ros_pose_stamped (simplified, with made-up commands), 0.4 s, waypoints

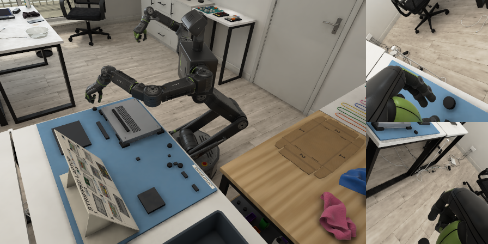R 304 -479 206, 0 0 -100, 76 64 0, 17, tips 17 24 107, 17 70 108, 7 43 74, -10 40 66, -21 39 59. L 638 77 87, -2 0 -100, -98 18 2, 20, tips 15 -29 125, 24 -64 126, 6 -64 125, -10 -41 65, -22 -40 58. Base. Camera 491 1351 954, -23 -74 -64, -97 24 7
right_pose: {position: {x: 0.3044, y: -0.4787, z: 0.2058}, orientation: {x: -0.422, y: -0.907, z: -0.001, w: 0.001}}
right_gripper: {position: 0.0170}
right_thumb: {thumb_x: 0.0170, thumb_y: 0.0244, thumb_z: 0.1066}
right_index: {index_x: 0.0169, index_y: 0.0695, index_z: 0.1077}
right_middle: {middle_x: 0.0065, middle_y: 0.0434, middle_z: 0.0744}
right_ring: {ring_x: -0.0096, ring_y: 0.0400, ring_z: 0.0655}
right_little: {little_x: -0.0214, little_y: 0.0392, little_z: 0.0593}
left_pose: {position: {x: 0.6385, y: 0.0766, z: 0.0873}, orientation: {x: 0.640, y: -0.768, z: -0.006, w: 0.008}}
left_gripper: {position: 0.0200}
left_thumb: {thumb_x: 0.0153, thumb_y: -0.0291, thumb_z: 0.1249}
left_index: {index_x: 0.0237, index_y: -0.0643, index_z: 0.1259}
left_middle: {middle_x: 0.0060, middle_y: -0.0641, middle_z: 0.1252}
left_ring: {ring_x: -0.0101, ring_y: -0.0408, ring_z: 0.0650}
left_little: {little_x: -0.0218, little_y: -0.0397, little_z: 0.0582}
base: {forward: 0.0000, left: 0.0000, turn_left: 0.000}

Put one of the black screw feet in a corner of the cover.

right_pose: {position: {x: 0.3040, y: -0.4787, z: 0.2058}, orientation: {x: -0.425, y: -0.905, z: -0.001, w: 0.000}}
right_gripper: {position: 0.0176}
right_thumb: {thumb_x: 0.0166, thumb_y: 0.0242, thumb_z: 0.1072}
right_index: {index_x: 0.0177, index_y: 0.0689, index_z: 0.1078}
right_middle: {middle_x: 0.0065, middle_y: 0.0427, middle_z: 0.0727}
right_ring: {ring_x: -0.0097, ring_y: 0.0400, ring_z: 0.0649}
right_little: {little_x: -0.0208, little_y: 0.0393, little_z: 0.0586}
left_pose: {position: {x: 0.6560, y: 0.0582, z: 0.0434}, orientation: {x: 0.613, y: -0.790, z: -0.003, w: 0.003}}
left_gripper: {position: 0.0199}
left_thumb: {thumb_x: 0.0155, thumb_y: -0.0284, thumb_z: 0.1242}
left_index: {index_x: 0.0238, index_y: -0.0649, index_z: 0.1256}
left_middle: {middle_x: 0.0059, middle_y: -0.0640, middle_z: 0.1252}
left_ring: {ring_x: -0.0101, ring_y: -0.0397, ring_z: 0.0659}
left_little: {little_x: -0.0216, little_y: -0.0397, little_z: 0.0583}
base: {forward: -0.0001, left: -0.0001, turn_left: 0.000}
